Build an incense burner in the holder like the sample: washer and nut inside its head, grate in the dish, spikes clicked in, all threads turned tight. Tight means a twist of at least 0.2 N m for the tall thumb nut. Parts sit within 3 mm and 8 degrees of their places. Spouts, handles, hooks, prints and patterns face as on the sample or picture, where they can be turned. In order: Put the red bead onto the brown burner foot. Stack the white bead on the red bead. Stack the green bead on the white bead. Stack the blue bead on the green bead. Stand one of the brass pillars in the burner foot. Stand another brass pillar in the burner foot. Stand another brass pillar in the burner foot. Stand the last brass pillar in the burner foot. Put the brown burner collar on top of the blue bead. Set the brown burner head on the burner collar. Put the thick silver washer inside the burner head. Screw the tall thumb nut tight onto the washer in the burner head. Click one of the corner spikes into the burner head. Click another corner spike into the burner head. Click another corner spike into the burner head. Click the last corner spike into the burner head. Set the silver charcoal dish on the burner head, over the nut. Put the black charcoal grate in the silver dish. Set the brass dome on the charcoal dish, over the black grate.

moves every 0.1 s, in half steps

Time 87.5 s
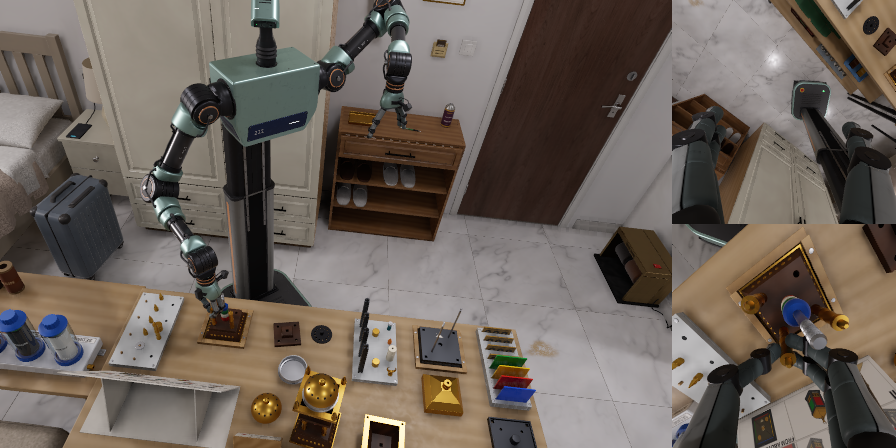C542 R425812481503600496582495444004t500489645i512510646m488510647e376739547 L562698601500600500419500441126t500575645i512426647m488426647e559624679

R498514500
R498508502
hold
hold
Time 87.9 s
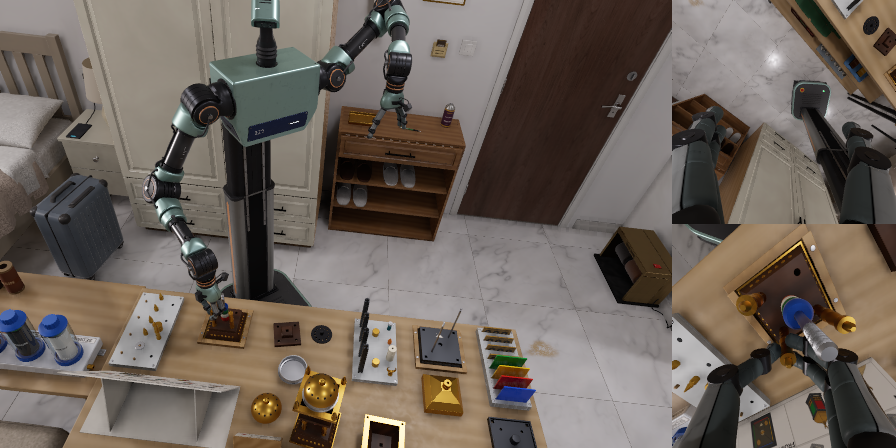C542 R424814481503600496582495444004t500489645i512510646m488510647e377740547 L562698601500600500419500441126t500575645i512426647m488426647e559624679

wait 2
Ri500494498m500488495
Rt500505498i500497499m500494498
Rt500500501i500499500m500500501
R498498502t500499500i500501500m500502500
Rt500498500i500503500m500503500
Rt500497499i500504499m500504499
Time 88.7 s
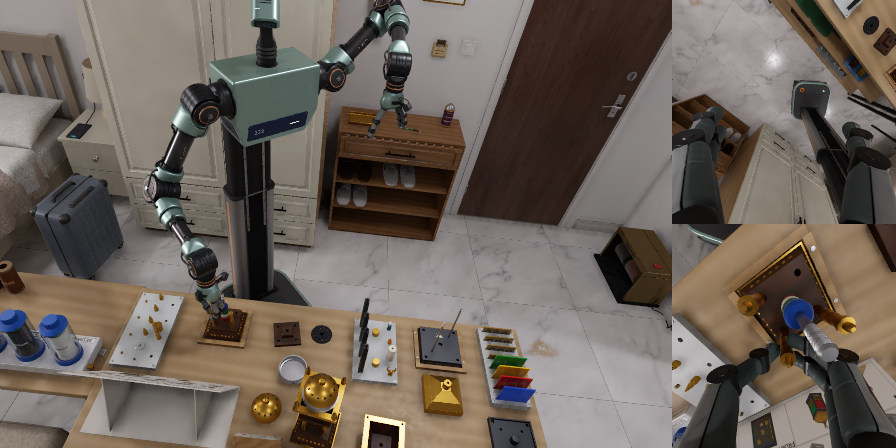C542 R424814481503600496582495444008t500487646i512511646m488513648e377740547 L562698601500600500419500441126t500575645i512426647m488426647e559624679

Rt500492499i500509500m500509499
Rt500492500i500510500m500509499
Rt500495500i500506500m500505499
Ri500502500m500501500
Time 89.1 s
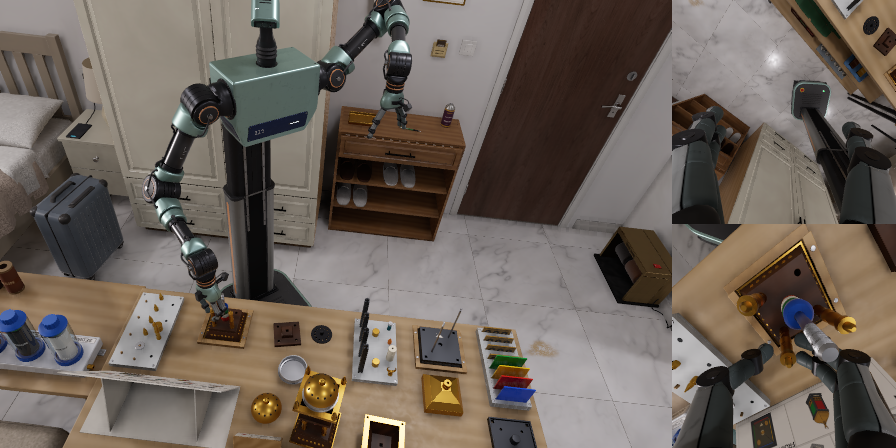C542 R424814481503600496582495444024t500479645i512520646m488521647e377740547 L562698601500600501419500441126t500575645i512426647m488426647e559624679

R498488502
R498472502
R496454502
R492444503
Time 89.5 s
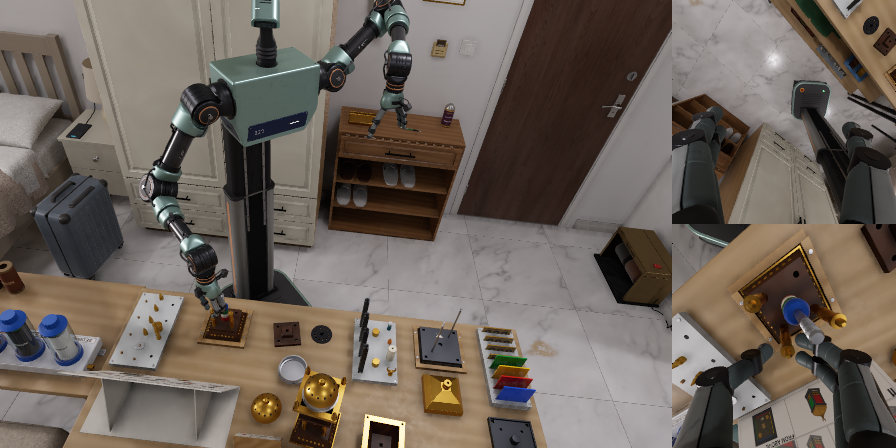C542 R424809482503600496582495444024t500479645i512520646m488520647e374738546 L562698601500600501419500441126t500575645i512426647m488426647e559624679

R476446499502500502500
R451460492504498504500
R426480482
R407500476
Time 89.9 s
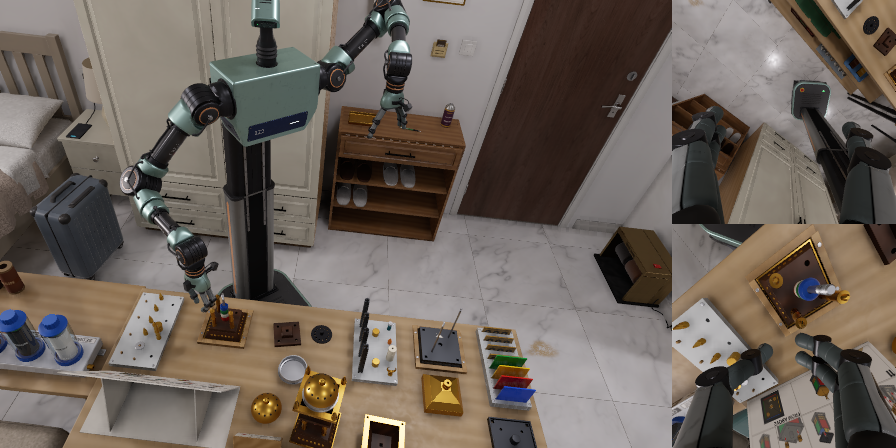C542 R415801480501600497583498444024t500479645i512520646m488520647e362727540 L563698601500600500419500441126t500575645i512426647m488426647e559624679

R396516474502500500500
R394526474502500502500
R397530476
R405532477
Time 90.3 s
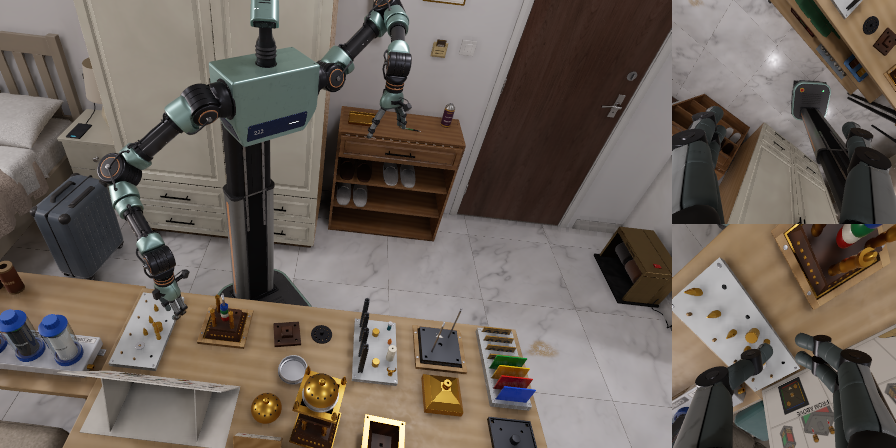C542 R393806474501600499583499444024t500479645i512520646m488520647e353714535 L562698601500600500419500441126t500575645i512426647m488426647e559624679

R421530481500498502500
R446524488
R469516495
R486506500500500500500
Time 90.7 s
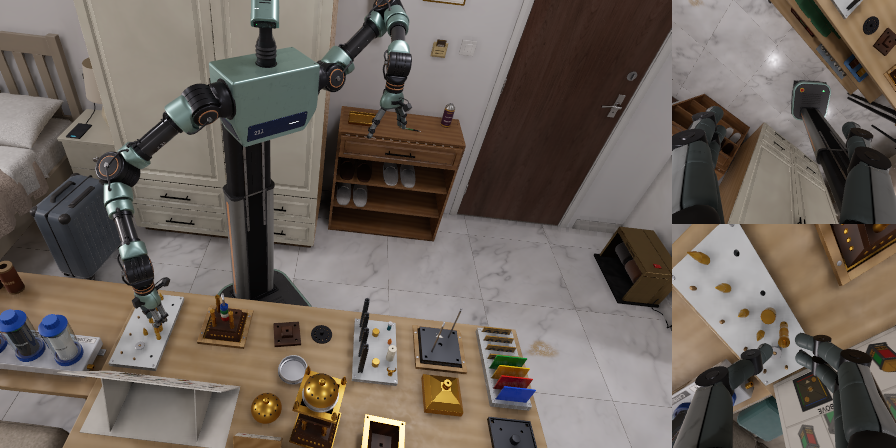C542 R380812471500600500583500445024t500479645i512520646m488520647e353714535 L562698601500600501419500441126t500575645i512426647m488426647e559624679

hold
hold
hold
hold
R500512502
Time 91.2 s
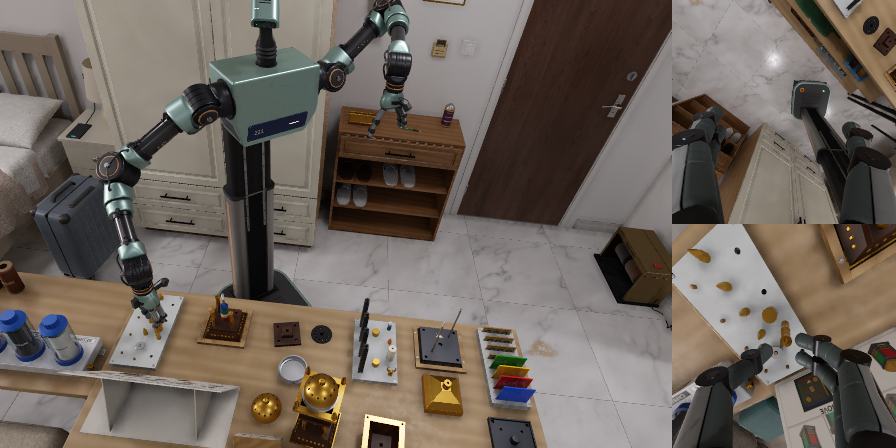C542 R380812471500600500584500445024t500479645i512520646m488520647e353714535 L562698601500600501419500441126t500575645i512426647m488426647e559624679

R500526502
R500532504
R500530502
R500526502
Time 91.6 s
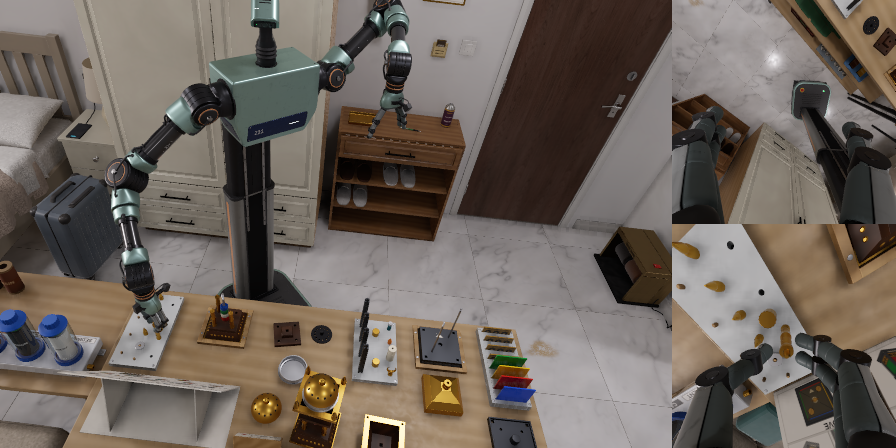C542 R380819471500600500584500445024t500479645i512520646m488520647e357720537 L562698601500600501419500441126t500575645i512426647m488426647e559624679

R500522502
R498514502
hold
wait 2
Rt500504501i500496501m500495500
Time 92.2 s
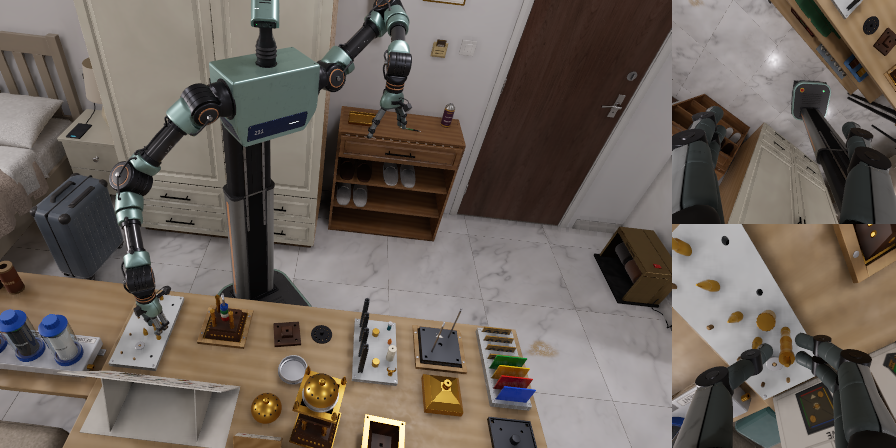C542 R380822471500600500584500445024t500479645i512520646m488520647e360723537 L562698601500600501419500441126t500575645i512426647m488426647e559624679

R500500502t500504501
Rt500505500i500495500m500494500
Rt500506500i500494500m500494500
Rt500506500i500494500m500494500
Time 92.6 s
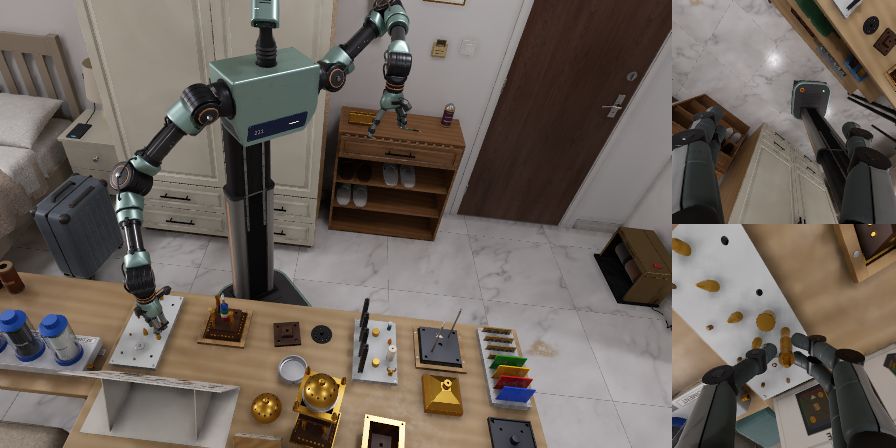C542 R380822471500600500583500445013t500484646i512515647m488514647e360724537 L562698601500600501419500441126t500575645i512426647m488426647e559624679

Rt500506500i500495500m500494500
Rt500501500i500494500m500499500
Rt500503499i500498499m500497499
Rt500508497i500495498m500494498
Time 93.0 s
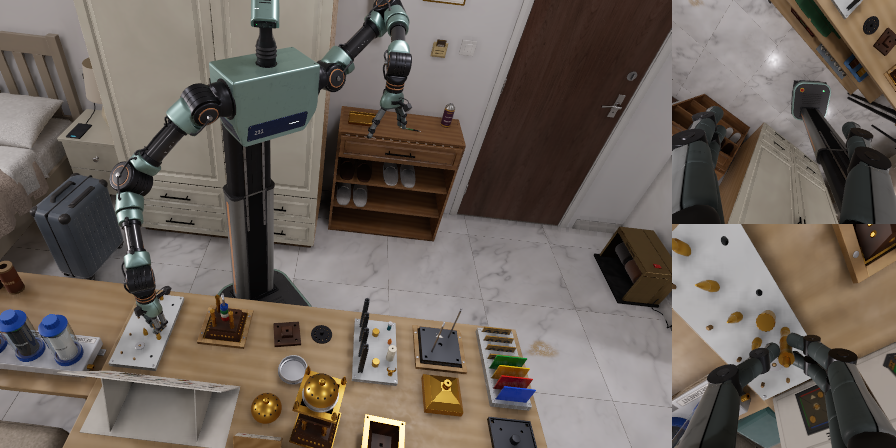C542 R380822471500600500583500445008t500487647i512511647m488512647e360724537 L562698601500600501419500441126t500575645i512426647m488426647e559624679

R498496502t500510495i500495497m500493497
R498488502
R498478502t500509496i500493497m500492497
R498472502
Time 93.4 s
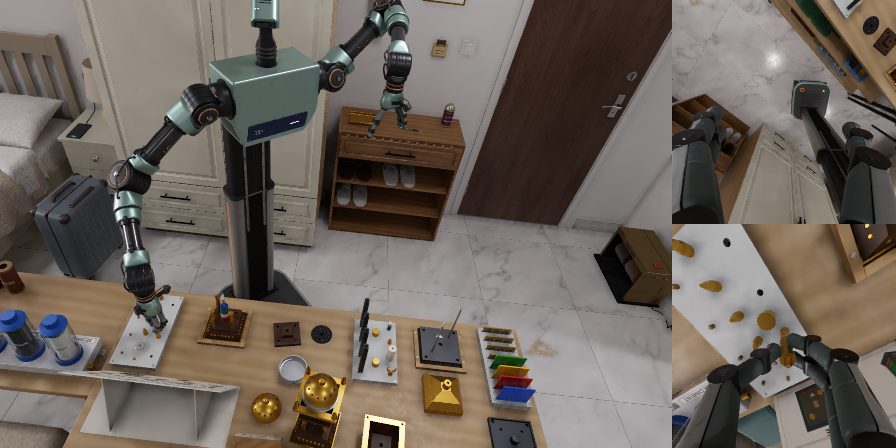C542 R380820471500600500583500445006t500489645i512511647m488511647e358722537 L562698601500600501419500441126t500575645i512426647m488426647e559624679

R500468500
R500472502t500510497m500491497
R500476502t500511496i500492497m500490496
R500486502t500512495i500491497
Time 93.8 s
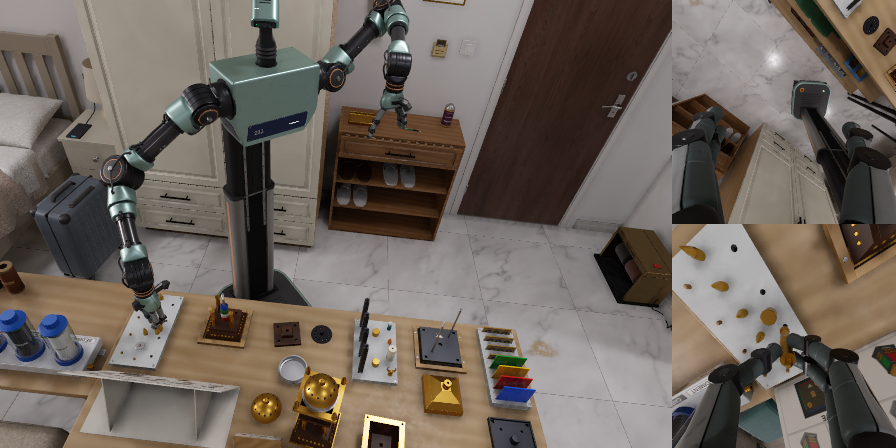C542 R380814471500600500583500445005t500489646i512511647m488511647e355717536 L562698601500600501419500441126t500575645i512426647m488426647e559624679

R500494502
hold
Rm500489496
R500496502
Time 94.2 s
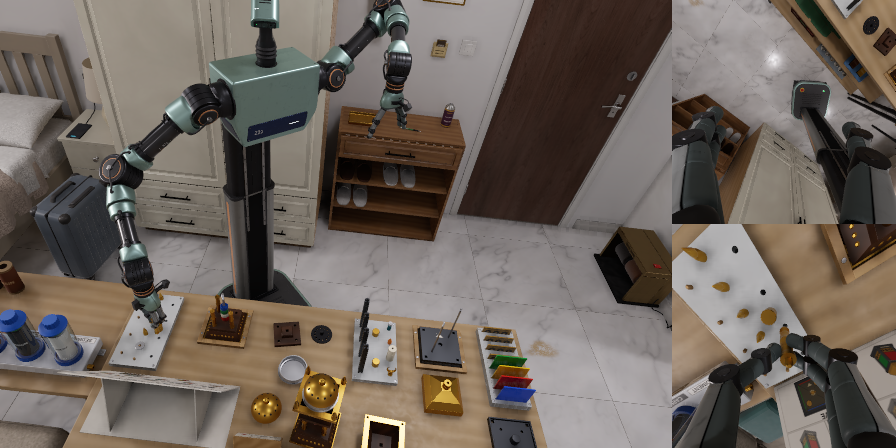C542 R380814471500600500583500445005t500489646i512510647m488511647e354716536 L562698601500600501419500441126t500575645i512426647m488426647e559624679

R509486509
R520476518
R540468536
R562466551502502500500
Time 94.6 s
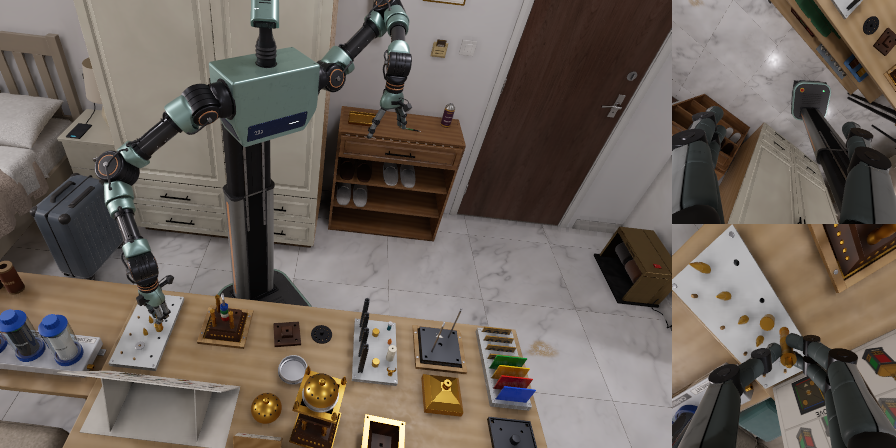C542 R384810474500600499583500445005t500489646i512510647m488511647e352713536 L562698601500600501419500441126t500575645i512426647m488426647e559624679

R574470562
R578474568
R581476571500500500500
R581478573
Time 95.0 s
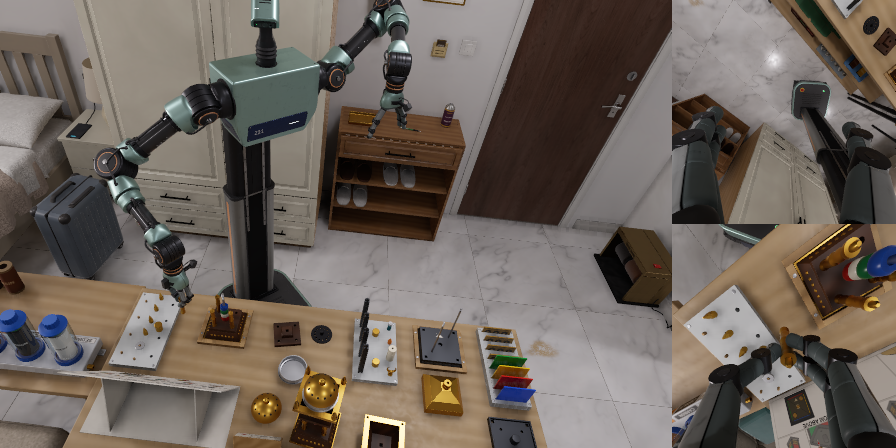C542 R401804488500600500583500444004t500489646i512510647m488511647e350714540 L562698601500600501419500441126t500575645i512426647m488426647e559624679

R581482573
R582484569
R583488559
R586492545
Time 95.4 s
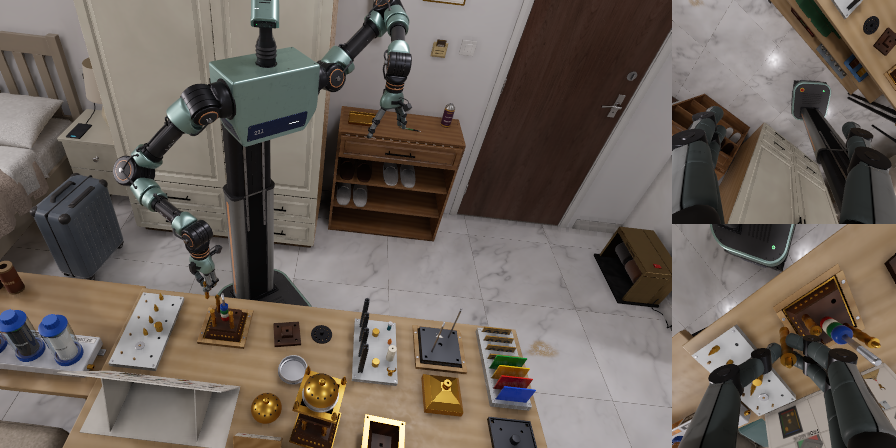C542 R418801502500600500583500444004t500489646i512510647m488511647e359729553 L562698601500600501419500441126t500575645i512426647m488426647e559624679

R585500519
R575508487
R564520461502502500500
R552530448
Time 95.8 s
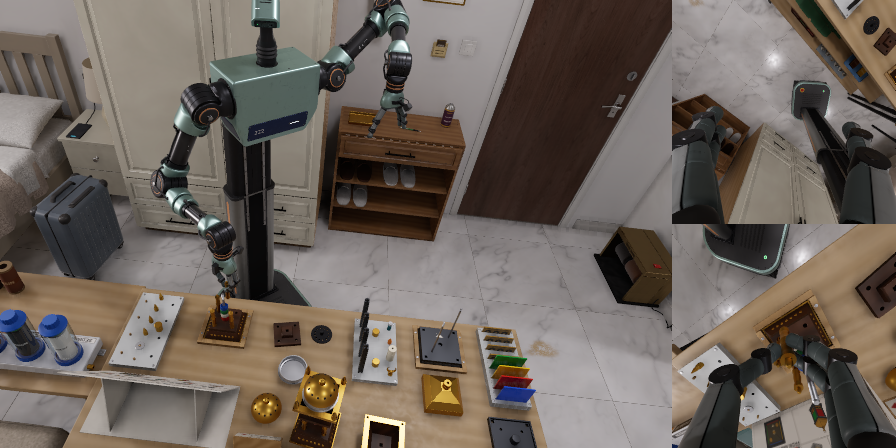C542 R435803500500600500583500444004t500489646i512510647m488511647e382744559 L563698601500600500419500441126t500575645i512426647m488426647e559624679

R533532458500500500500
R515528476
R501518492
hold
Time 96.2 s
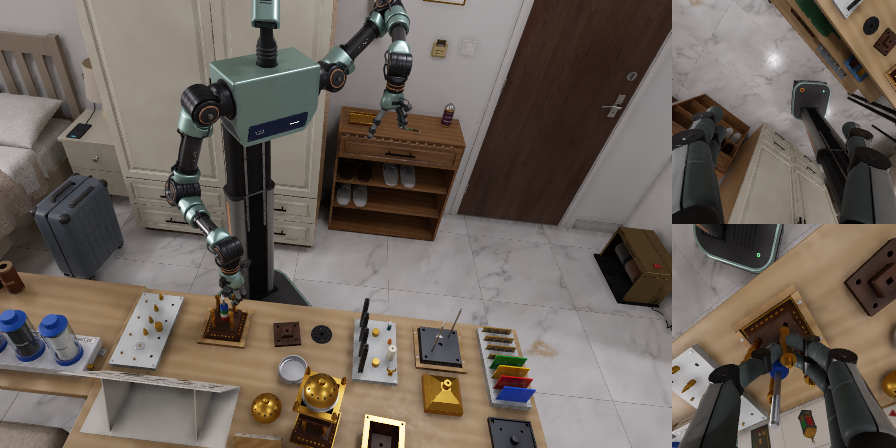C542 R440809494500600501583501444004t500489646i512510647m488511647e391747556 L563698601500600501419500441126t500575645i512426647m488426647e559624679

hold
hold
R500500504496500498500
R503502508493500495500
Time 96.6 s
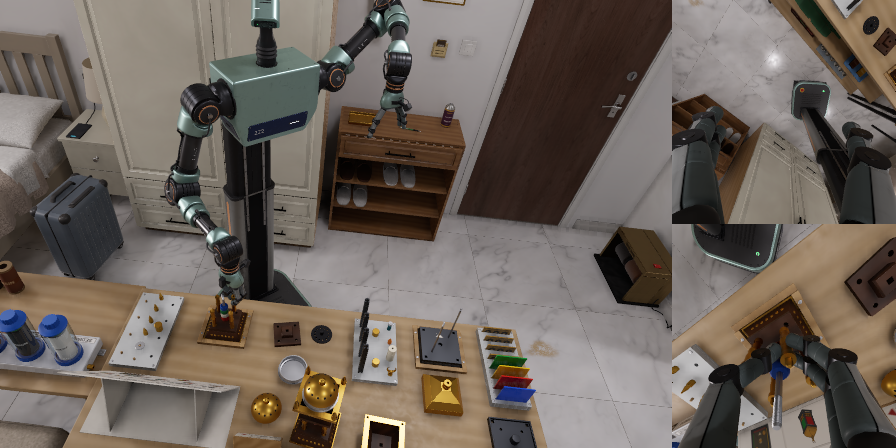C542 R440810494500600499583500444004t500489646i512510647m488511647e391747557 L563698601500600500419500441126t500575645i512426647m488426647e559624679

R503504508495500494500
R501506506496500496500
R498510504
R498512504500500498500
